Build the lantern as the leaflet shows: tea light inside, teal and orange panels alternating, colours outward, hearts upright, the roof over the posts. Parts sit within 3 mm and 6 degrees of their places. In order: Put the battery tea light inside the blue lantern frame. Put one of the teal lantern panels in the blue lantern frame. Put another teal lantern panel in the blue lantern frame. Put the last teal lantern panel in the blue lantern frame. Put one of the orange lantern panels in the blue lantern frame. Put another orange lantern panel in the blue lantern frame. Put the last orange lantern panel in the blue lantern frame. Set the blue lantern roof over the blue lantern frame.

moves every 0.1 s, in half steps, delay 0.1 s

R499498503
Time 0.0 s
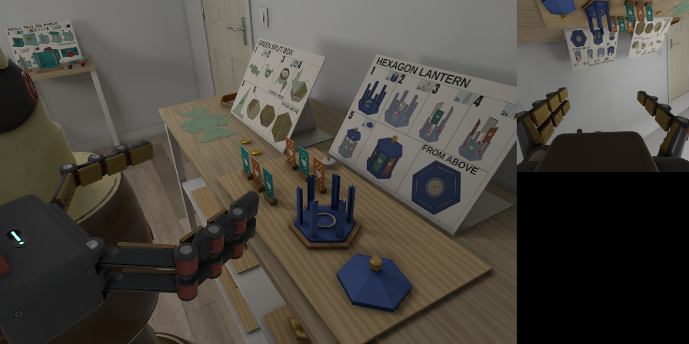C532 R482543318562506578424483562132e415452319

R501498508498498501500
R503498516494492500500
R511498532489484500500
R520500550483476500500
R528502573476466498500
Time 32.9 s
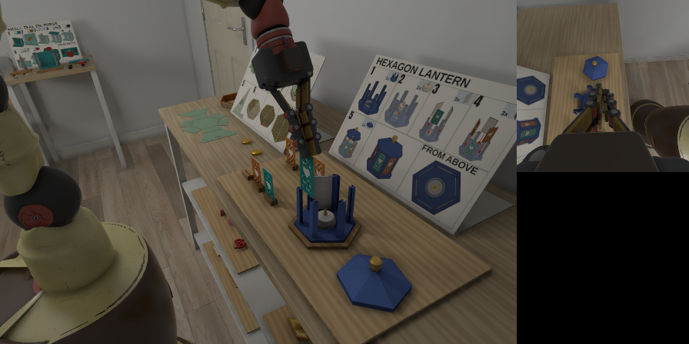C532 R516571380522585452409500458001e404482386

hold
hold
hold
R499502498500502500500
R499504498499504503500
R499510498
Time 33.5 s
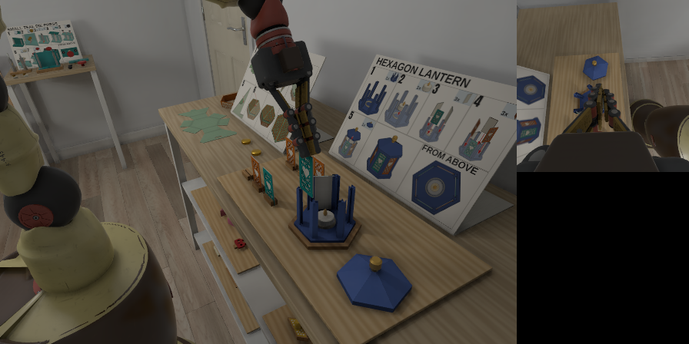C532 R516571381522585452409500458001e404482386

R499516498
R497526499
R497536499
R497550499
R497560499
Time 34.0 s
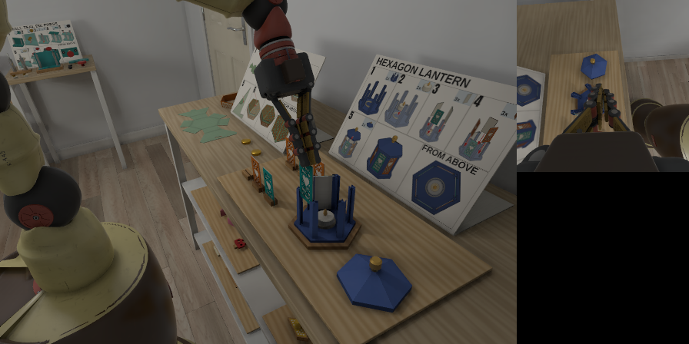C532 R516577381520585451409499459001e407483386

R497562499
R498556501
R498542501
R497528499
R497518499
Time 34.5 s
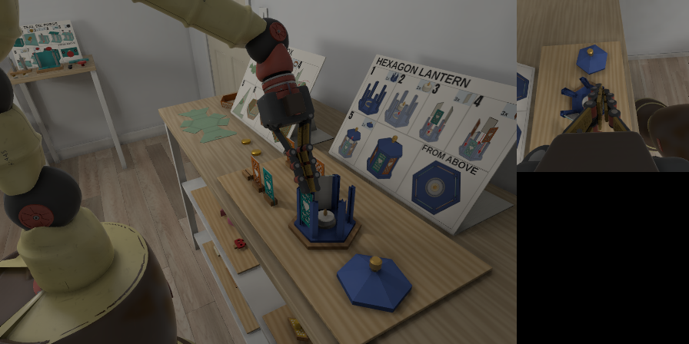C532 R516591381520585451409498459001e412486388

R497510499
hold
hold
R497498499500500500510
R497498499500500500508
hold
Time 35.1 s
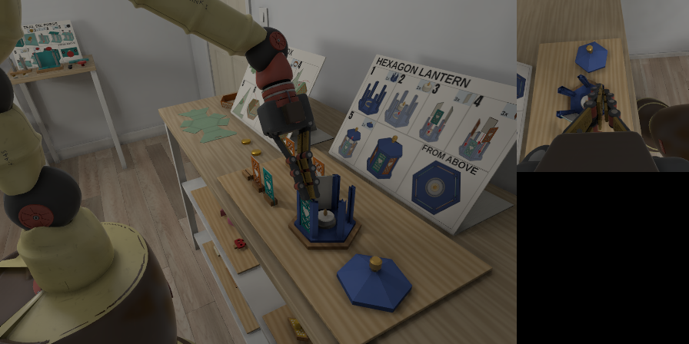C532 R516594381521585451409499459001e413486388

hold
R500498500
hold
R499494498
R497484499
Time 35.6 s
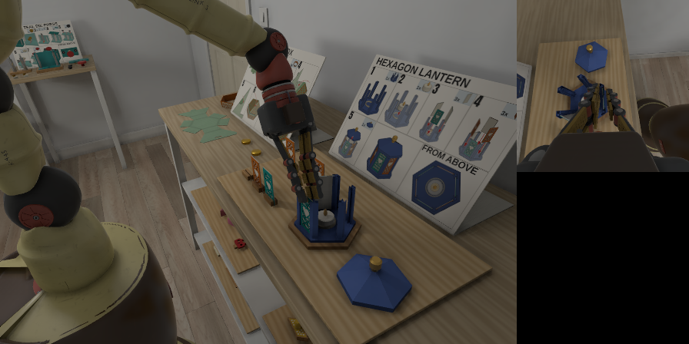C532 R516594381521585451409499459014e413486388

R496470501500500500506
R488454515
R478448533500498500500
R461462563
R448484586499498498500
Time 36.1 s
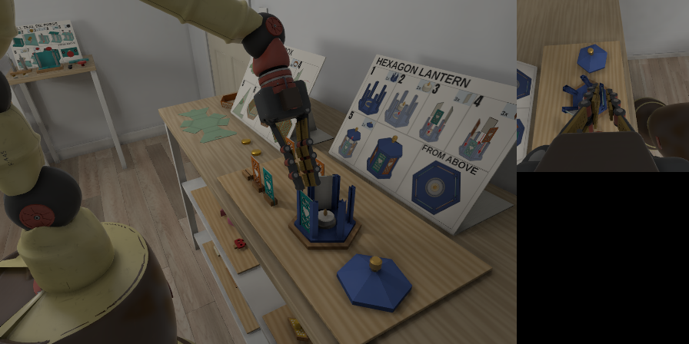C532 R514587384521585451409499459014e409485388

R442496599
R441500597500498500500
R447512584500498500500
R456528568
R474534541501498502500
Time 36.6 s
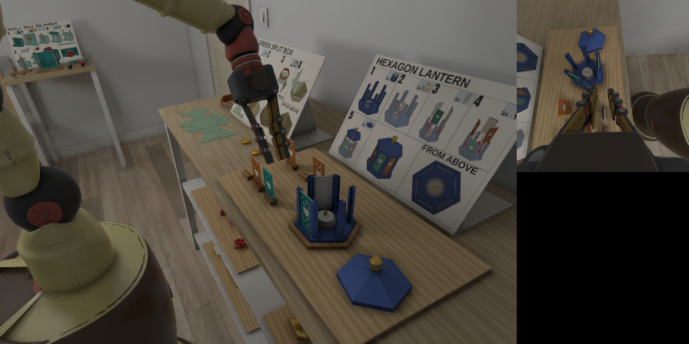C532 R501585406524584451410500457020e403484390

R489530517
R498518501
R499508496
hold
hold
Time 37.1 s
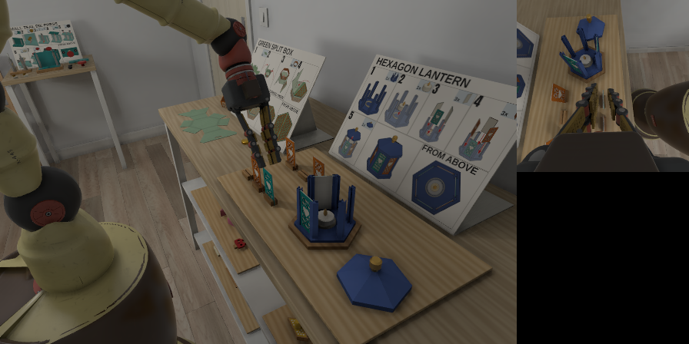C532 R498592412524584451410499456020e405485393

hold
hold
hold
R501498497
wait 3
R499508496
R499520496
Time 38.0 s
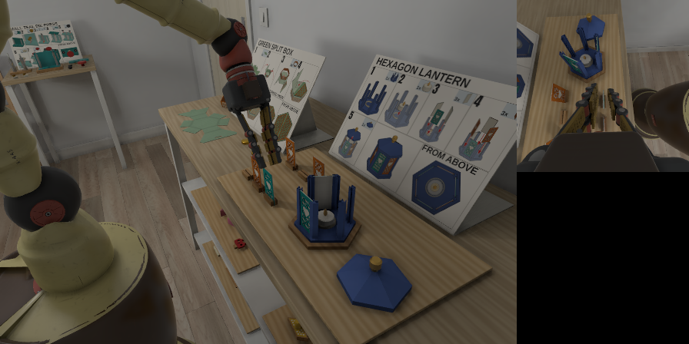C532 R498592412523584451410499456020e405485393

R499528496500502500500
R501524497500502500480
R499514498
hold
hold
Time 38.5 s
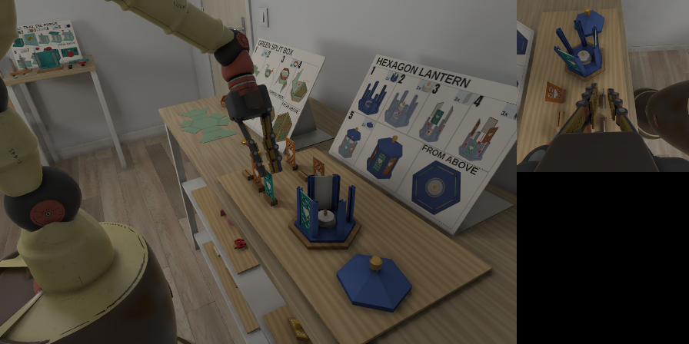C532 R498598411523584450410499457020e408486394

R499496496
hold
hold
hold
hold
